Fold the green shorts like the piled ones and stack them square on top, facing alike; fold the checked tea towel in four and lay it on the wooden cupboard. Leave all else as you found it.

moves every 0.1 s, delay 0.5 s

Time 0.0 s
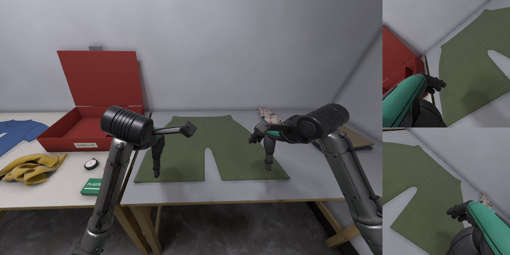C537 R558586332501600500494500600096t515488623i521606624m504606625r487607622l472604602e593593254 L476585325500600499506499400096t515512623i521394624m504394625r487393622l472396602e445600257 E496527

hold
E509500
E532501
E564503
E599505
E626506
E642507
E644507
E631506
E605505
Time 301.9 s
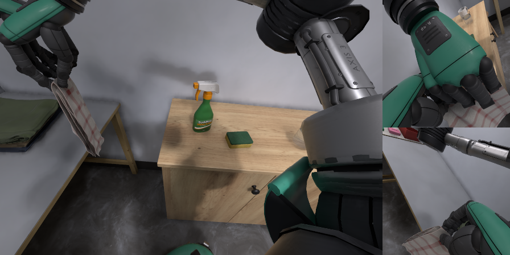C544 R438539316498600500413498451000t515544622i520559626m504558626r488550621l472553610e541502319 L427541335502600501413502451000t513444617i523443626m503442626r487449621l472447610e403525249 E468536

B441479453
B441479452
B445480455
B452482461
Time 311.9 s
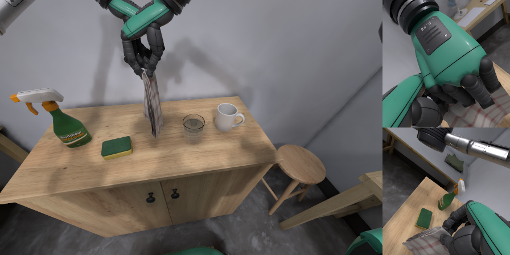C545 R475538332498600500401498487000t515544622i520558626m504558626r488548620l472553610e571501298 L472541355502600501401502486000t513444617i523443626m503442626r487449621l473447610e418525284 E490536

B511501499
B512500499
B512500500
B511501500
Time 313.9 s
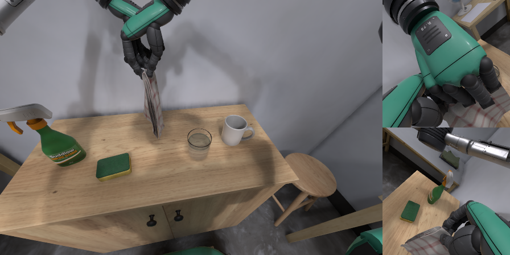C545 R475538332498600500401499487000t515544622i520558626m504558626r488548620l472553610e572501297 L472541355502600500401502486000t513444617i523443626m503442626r487449621l473447610e418525284 E490536

B502500500
B503500500
B503500500
B504500500
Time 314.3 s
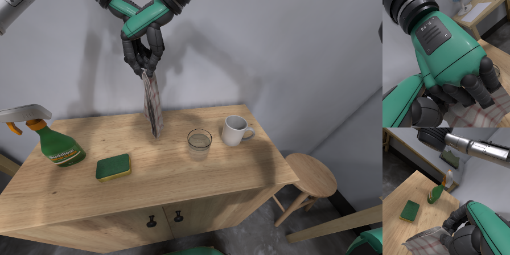C545 R475538332498600500401498487000t515544622i520558626m504558626r488548620l472553610e571501298 L472541355502600501401502486000t513444617i523443626m503442626r487449621l473447610e418525284 E490536

B504500500
B505501500
B505501500
B505500499
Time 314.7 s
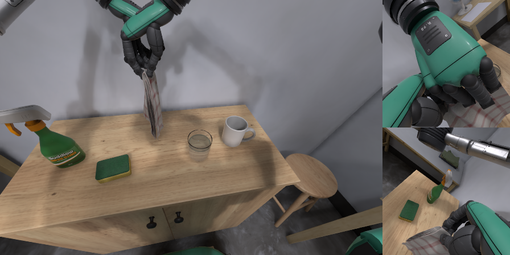C545 R475538332498600500401498487000t515544622i520558626m504558626r488548620l472553610e571501297 L472541355502600500401502486000t513444617i523443626m503442626r487449621l473447610e418525284 E490536

B505500500
B506500500
B506501500
B507500499
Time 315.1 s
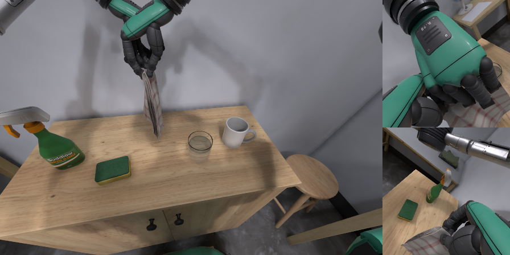C545 R475538332498600500401498487000t515544622i520558626m504558626r488548620l472553610e571501298 L472541355502600500401502486000t513444617i523443626m503442626r487449621l473447610e417525284 E490536

B494499500
B488499501
hold
hold
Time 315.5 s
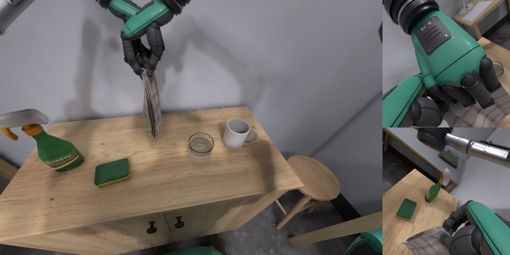C545 R475539332498600500401498487000t515544622i520558626m504558626r488548620l472553610e571501297 L472541355502600500401502486000t513444617i523443626m503442626r487449621l473447610e418525283 E490536

hold
hold
hold
R501497496
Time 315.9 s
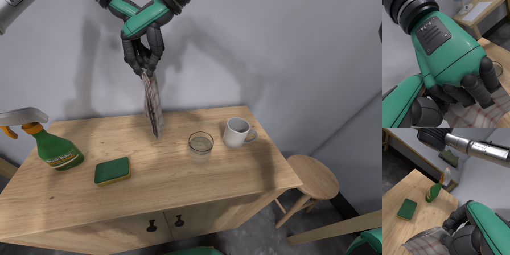C545 R475538332498600500401498487000t515544622i520558626m504558626r488548620l472553610e571501297 L472541355502600500401502486000t513444617i523443626m503442626r487449621l473447610e418525284 E490536

hold
hold
hold
hold
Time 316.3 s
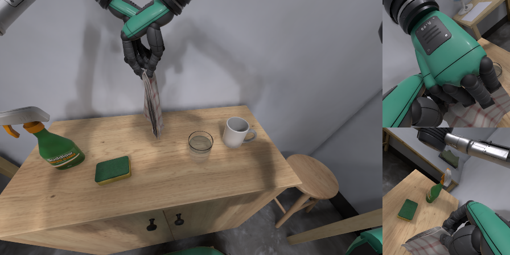C546 R475539332499600500401499487000t515544622i520558626m504558626r488548620l472553610e572501296 L472541354502600500401502486000t513444617i523443626m503442626r487449621l473447610e418525283 E490536

hold
hold
hold
hold
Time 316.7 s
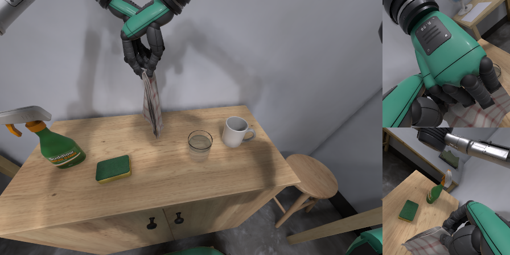C545 R475538332498600500401498487000t515544622i520558626m504558626r488548620l472553610e571501297 L472541355502600501401502486000t513444617i523443626m503442626r487449621l473447610e418525284 E490536

hold
B499500500
B497500500
B495500500
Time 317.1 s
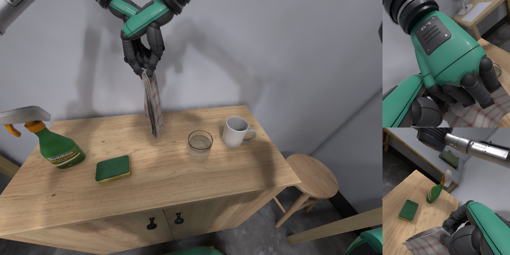C545 R475538332498600500401498487000t515544622i520558626m504558626r488548620l472553610e571501297 L472541355502600500401502486000t513444617i523443626m503442626r487449621l473447610e418525284 E490536

B494499500
hold
B502500500
E506502
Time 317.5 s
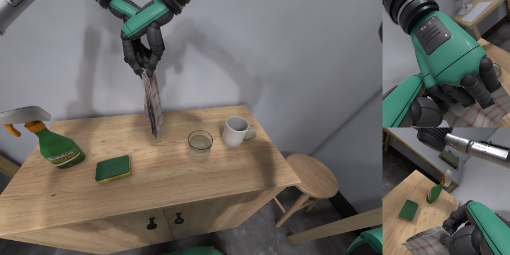C545 R475538332498600500401498487000t515544622i520558626m504558626r488548620l472553610e571501297 L472541355502600500401502486000t513444617i523443626m503442626r487449621l473447610e418525283 E490536

E526507
E550514
E563517
E552514
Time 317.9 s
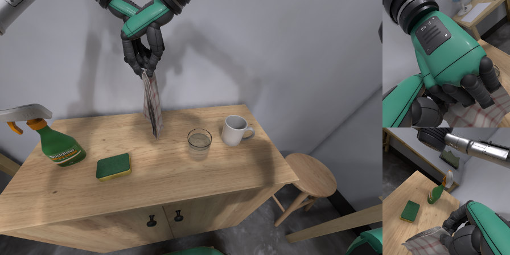C545 R475538332498600501401498487000t515544622i520558626m504558626r488548620l472553610e571501298 L472540355502600501401502486000t513444617i523443626m503442626r487449621l473447610e417525285 E490536

hold
hold
hold
hold
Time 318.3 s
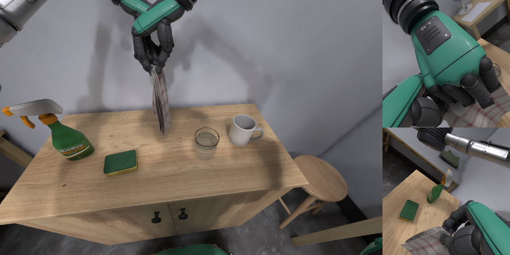C547 R487538334498600500400498498000t515544622i520558626m504558626r488548620l472553610e579500289 L486540357502600500400502498000t513444617i523443626m503442626r487449621l473447610e425524292 E497538

hold
hold
hold
hold
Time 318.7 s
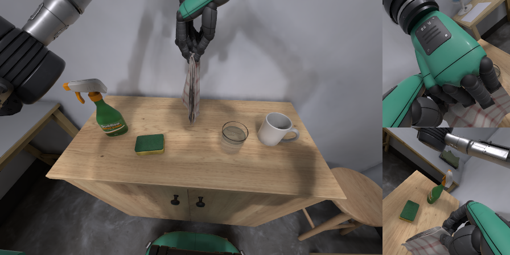C550 R502537335499600501401498512000t515544622i520558626m504558626r488548620l472553610e586500277 L504539358502600500401502512000t513444617i523443626m503442626r487449621l473447610e434523303 E505540

hold
hold
hold
hold
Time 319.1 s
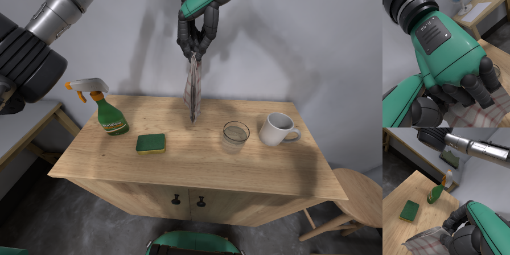C549 R502537336499600501401498512000t515544622i520558626m504558626r488548620l472553610e586500277 L505539358502600500401502512000t513444617i523443626m503442626r487449621l473447610e434523303 E505540

hold
hold
hold
hold
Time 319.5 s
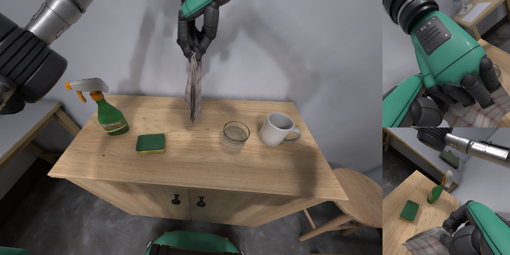C549 R502537336499600501401498512000t515544622i520558626m504558626r488548620l472553610e586500277 L505539358502600500401502512000t513444617i523443626m503442626r487449621l473447610e434523303 E505540

R498500502 L498500502
R496501505 L496501505
R494503509500500501500 L494502509500500501500
R493503511 L493503512
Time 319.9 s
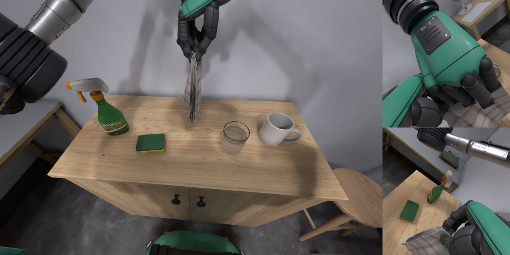C550 R502537336499600501401498512000t515544622i520558626m504558626r488548620l472553610e586500277 L505539358502600500401502512000t513444617i523443626m503442626r487449621l473447610e434523303 E505540

R492503512500500502500 L492504513500500502500
R490504512 L490504513
R490505512501500502500 L489503512501500502500
R489504511 L489503511
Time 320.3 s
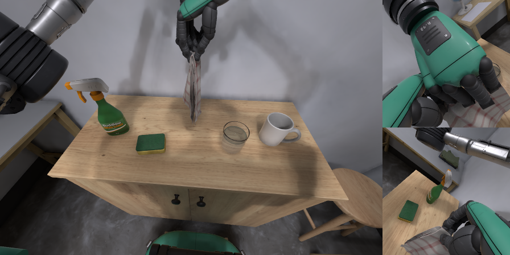C549 R501538338498600501401498512000t515544622i520558626m504558626r488548620l472553610e585500279 L503540360502600500401502512000t513444617i523443626m503442626r487449621l473447610e436523303 E505540

R489504510 L489504509500500502500
R488504507500500502500 L488505508500500502500
R487505505 L488505505
R486505503501500502500e491500503 L487504503501500502500
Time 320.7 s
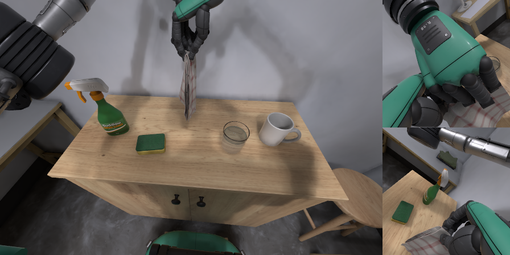C550 R497539343496600501401496512000t515545622i520558626m504558626r488548620l472553610e580503282 L499542366499600500401499512000t513444617i523443626m503442626r487449621l473447610e439521303 E505540

R484505502 L485504502
R484504501501501502500 L483504502500500502500
R482504501 L482505502
R482505501500500502500 L482505502500500502500
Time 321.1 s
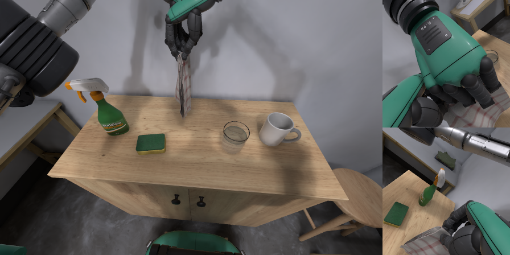C550 R492541346493600501401493512000t515545622i520558626m504558626r488548620l472553610e575505285 L494544369497600500401497512000t513444617i523443626m503442626r487449621l473447610e440521303 E505540

R481506501 L480504501
R480505501500500502500e488509506 L480504501500500502500
R479504501e486509506 L479505501
R480505501500500502500 L481505501500500502500
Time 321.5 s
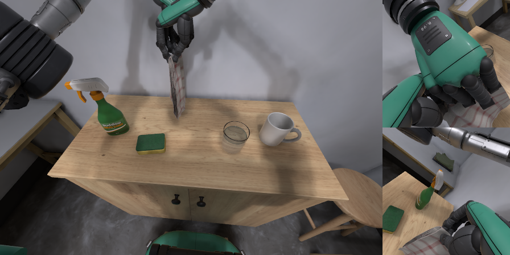C550 R485543347491600502401491512000t515545622i520558626m504558626r488548620l472553610e571505287 L488546370495600501401495512000t513444617i523443626m503442626r487449621l473447610e437522303 E505540

R481506501 L481506501
R481506501501500502500 L482505502500500502500
R482505501 L482505502
R484506500501500502500 L484505501
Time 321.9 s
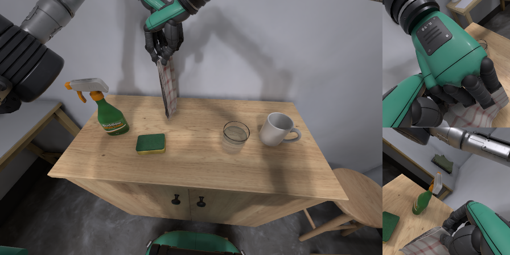C549 R477546348489599501401489512000t515545622i520558626m504558626r488548620l472553610e566509289 L479548371492600501401492512000t513444617i523443626m503442626r487449621l473447610e433523303 E505540

R486506500500500502500 L486506500501500502500
R488507501 L487507500
R490507500500500502500 L490507501500501502500
R493507500 L492507501
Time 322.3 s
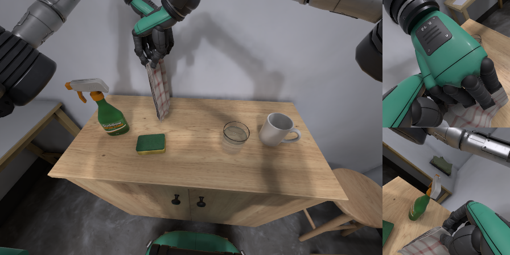C549 R469548349487599502402487512000t514545622i520558626m504559626r488548620l472553610e560511291 L472550372490600501401490511000t513444617i523443626m503442626r487449621l473447610e429524302 E505540

R497508500 L497507500500500502500
R500508500501500501500 L500508500e495501498
R503510499e507502500 L504510499
R507512499e510503500 L507511499
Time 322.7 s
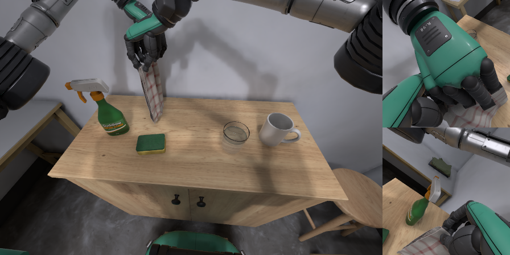C549 R464551349485599502402485512000t514545622i520558626m504559626r488548620l472553610e556514292 L466553372488599502401488512000t513444617i523443626m503442626r487449621l473447610e426526302 E505540

R511513498e513503500 L511513499
R514514498e515504500 L513513499
R514513498 L514512499
R514511498499500500500 L514510499
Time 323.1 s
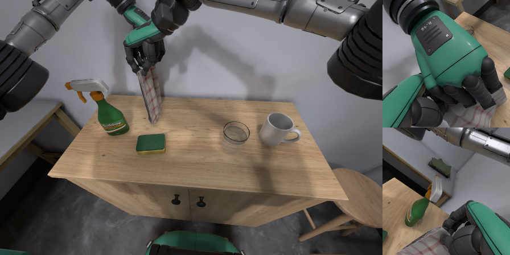C550 R463554349483599503402483512000t514545622i520558626m504559626r488548620l472553610e557515292 L466557372486599502402486512000t513444617i523443626m503442626r487449621l473447610e424527302 E505540

R514509498 L514508499
R515506498 L515507498
R516506498 L515506498
R517505498 L516504499
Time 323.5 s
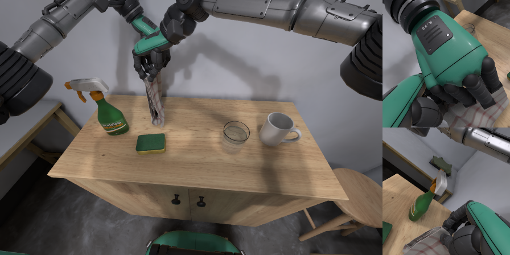C550 R468560349483599503402483512000t514545622i520558626m504559626r488548620l472553610e563517292 L470562371486599502402486512000t513444617i523443626m503442626r487449621l473447610e425529302 E505540

R517505498 L516504499
R516505498 L516505498
R515506498e513500496 L515506498
R514506498 L515507499
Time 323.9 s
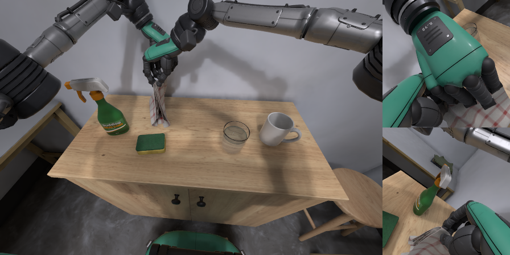C550 R474563348483599502402483512000t514545622i520558626m504559626r488548620l472553610e568518291 L477565371486599502402486512000t513444617i523443626m503442626r487449621l473447610e427531303 E505540

R513507498 L514508499
R513510498 L513509499
R513510498 L513509499
R513511498 L513510499
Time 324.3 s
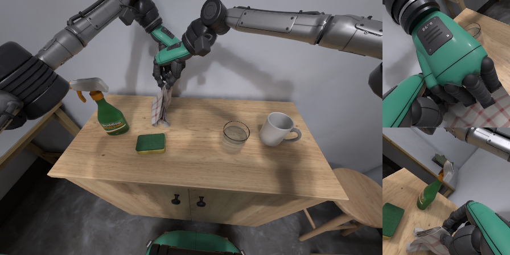C550 R481565347483599502402483512000t514545622i520558626m504559626r488548620l472553610e574520290 L483568370486599502402486512000t513444617i523443626m503442626r487449621l473447610e430532303 E505540

R513511498 L512511499
R512511498i499474488 L512511499
R512511498 L512511499
R512512498 L511511499
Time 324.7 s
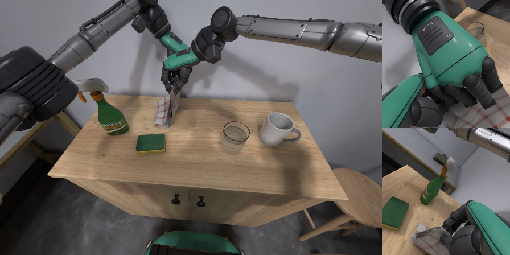C550 R486569347483599502402483512000t514545622i520558626m504559626r488548620l472553610e579521289 L489571370487599502402486512000t513444617i523443626m503442626r487449621l473447610e433534304 E505540

R512511498e509502496 L511511499
R512511498 L512511499
R512511498t506535478 L512511499
R512512498r500498499 L511511499
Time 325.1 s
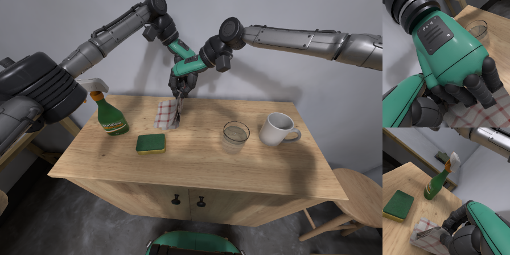C549 R491574347483599502402483512000t515545622i521558626m504559627r488549620l472553610e583524287 L494576369486599502402486512000t513444617i523443626m503442626r487449621l473447610e436536304 E505540

R511512498 L512510499
R511512498 L512511499
R512512498 L511511499
R512512498 L511512500
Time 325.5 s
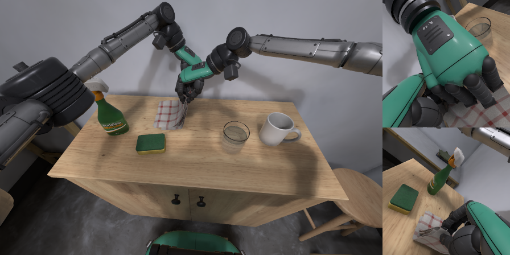C550 R497579346483599503402483512000t515545622i522558626m504559627r488549620l472553610e587526286 L499582369486599502402486512000t513444617i524443626m503442626r487449621l473447610e439538304 E505540

R511511498 L510511500
R509510498 L509510499
R507509498 L507507499
R505507499 L505505500
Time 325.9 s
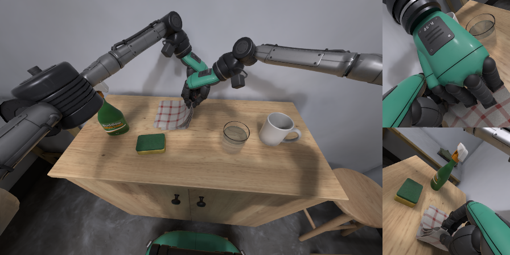C550 R501583346483598503402483512000t515545622i522557626m504559627r488549620l472553610e590529284 L503586368486599501402486512000t513444617i524443626m503442626r487449621l473447610e442540304 E505540

L502503500
Le500496501
hold
hold
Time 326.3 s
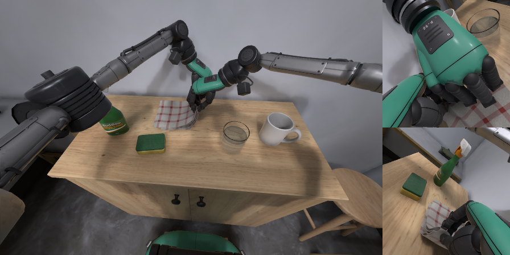C550 R505588345483598503402483512000t515545622i522557626m504559627r488549620l472553610e592531283 L507590368486599502402486512000t513444617i524443626m503442626r487449621l473447610e445542304 E505540

hold
hold
hold
hold
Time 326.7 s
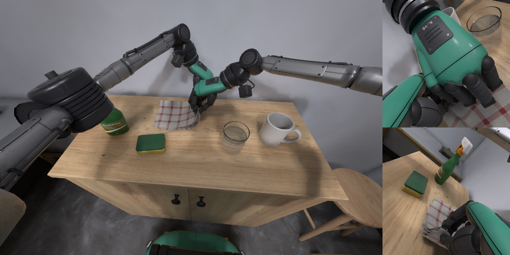C549 R505589345483598503402483512000t515545622i522557626m504559627r488549620l472553610e593532283 L508591368486599502402486512000t513444617i524443626m503442626r487449621l473447610e445541304 E505540

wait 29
R500500499 L500499500
R501501499 L501500500
R502503498 L502502500
R503504498 L503503500
R504504498 L504503501
R504504498 L504503501
R504504498 L504503500
